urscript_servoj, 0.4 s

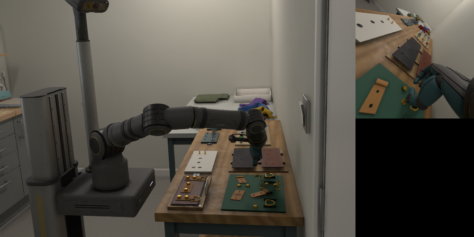R joints 34 64 65 66 -21 64 -69, 574 96 50, 0 0 -100, 14 99 0, 5, tips 15 27 90, 15 52 91, 6 37 62. Torso joints 525. Base. Camera 585 -1309 546, -19 96 -22, 98 19 -6
servoj([0.5952, 1.1099, 1.1403, 1.1579, -0.3623, 1.1112, -1.2116])
rq_move(240)
set_thumb([0.015, 0.027, 0.090])
set_index([0.015, 0.052, 0.091])
set_middle([0.006, 0.037, 0.062])
set_torso([0.525])
set_base([0.000, 0.000, 0.0000])

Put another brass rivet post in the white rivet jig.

servoj([0.5486, 1.1882, 1.1148, 1.0058, -0.3775, 1.1823, -1.2922])
rq_move(241)
set_base([0.000, 0.000, -0.0001])
